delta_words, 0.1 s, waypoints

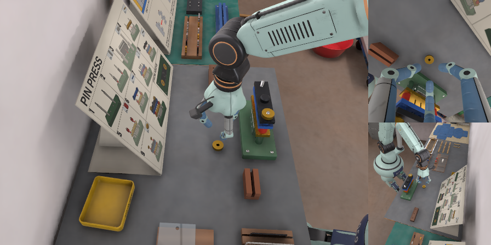R 93 594 468, 0 100 0, -17 0 99, 42, tips 0 -29 146, 25 15 146, -25 14 146. Base. Camera 689, 0 78 63, 100 0 0

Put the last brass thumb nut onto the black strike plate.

R down 40 ccw 35 close 1t500499500i500499500m500500500 B499500500
